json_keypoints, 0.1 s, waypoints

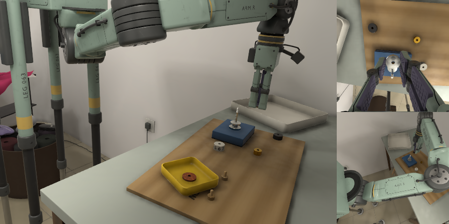R 718 190 132, 1 0 -100, 14 -99 0, 28. Base. Camera 917 -552 348, -52 78 -35, 82 58 7
{"arm": {"points": [716.8, 190.1, 252.0, 714.2, 213.4, 131.9, 720.8, 166.1, 132.1]}, "base": [0.0, 0.0, 0.000]}

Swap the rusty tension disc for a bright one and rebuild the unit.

{"arm": {"points": [672.5, 184.6, 250.3, 669.5, 202.5, 130.3, 674.6, 166.0, 130.4]}, "base": [0.3, 0.1, 0.000]}
